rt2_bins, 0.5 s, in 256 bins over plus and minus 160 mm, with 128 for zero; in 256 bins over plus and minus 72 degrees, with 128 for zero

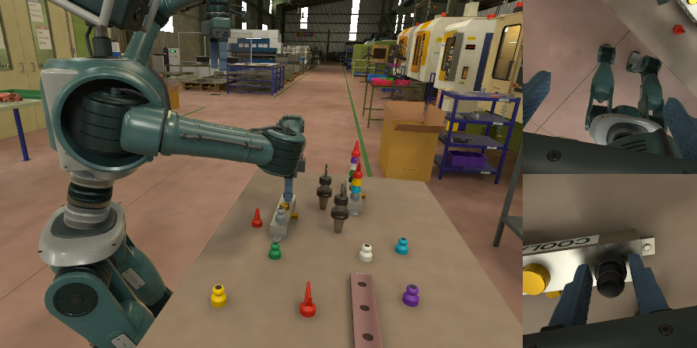R 493 26 51, 0 -1 -100, 43 90 -1, 36. L 314 159 416, 0 0 -100, 0 -100 0, 110. Base. Camera 108 -860 457, 30 89 -34, 95 -31 2

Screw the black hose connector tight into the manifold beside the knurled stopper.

0 128 128 128 128 128 234 184 128 128 128 128 128 128 0 128 128 128
